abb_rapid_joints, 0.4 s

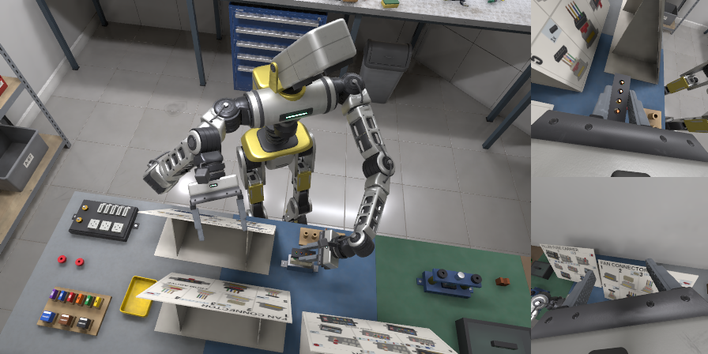R joints 84 55 -29 107 -120 104 32, 499 -338 487, 82 -4 -57, -5 -100 0, 89. L joints 70 4 -69 49 -73 80 -78, 494 -90 131, -32 -64 -69, -89 45 0, 28. Torso joints 467. Base. Camera 842 -367 1229, -51 19 -84, 31 95 3
T_ROB_R: MoveAbsJ [84.1,55.3,-29.1,107.0,-119.7,103.7,32.3], vmax, fine, tool0;
T_ROB_R: g_MoveTo 88.8;
T_ROB_L: MoveAbsJ [70.4,3.5,-68.6,49.1,-72.8,80.4,-78.4], vmax, fine, tool0;
T_ROB_L: g_MoveTo 27.8;
Set_torso [467.4];
Set_base [0.0,0.0,0.0];

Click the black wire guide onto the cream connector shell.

T_ROB_L: MoveAbsJ [69.2,3.1,-69.0,47.8,-73.3,79.6,-80.0], vmax, fine, tool0;
T_ROB_L: g_MoveTo 17.8;
Set_base [0.3,0.0,0.0];
